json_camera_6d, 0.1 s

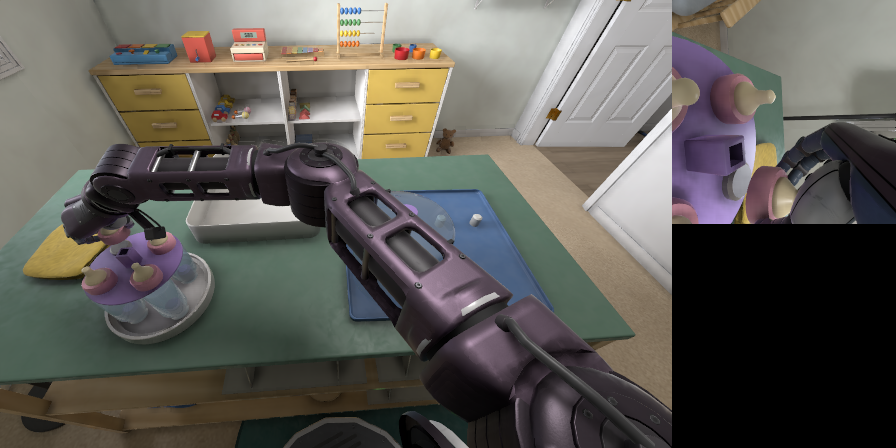R -412 11 489, -31 17 94, -86 38 -35, 39, tips 13 13 104, 18 65 105, 3 64 105, -11 59 102, -23 61 92. Base. Head -24 47. Camera 545, 0 -68 -73
{"arm": {"position": [-0.412, 0.011, 0.489], "rotation": [0.410, 0.912, -0.025, -0.857, 0.375, -0.353], "gripper": 0.039, "thumb": [0.013, 0.013, 0.104], "index": [0.018, 0.065, 0.105], "middle": [0.003, 0.064, 0.105], "ring": [-0.011, 0.059, 0.102], "little": [-0.023, 0.061, 0.092]}, "base": [0.000, 0.000, 0.000], "head": [-0.413, 0.822]}

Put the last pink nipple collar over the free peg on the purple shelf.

{"arm": {"position": [-0.415, 0.020, 0.492], "rotation": [0.416, 0.909, -0.023, -0.852, 0.380, -0.359], "gripper": 0.024, "thumb": [0.014, 0.027, 0.102], "index": [0.017, 0.056, 0.104], "middle": [0.003, 0.059, 0.104], "ring": [-0.011, 0.059, 0.102], "little": [-0.023, 0.060, 0.092]}, "base": [0.000, 0.000, 0.000], "head": [-0.412, 0.822]}
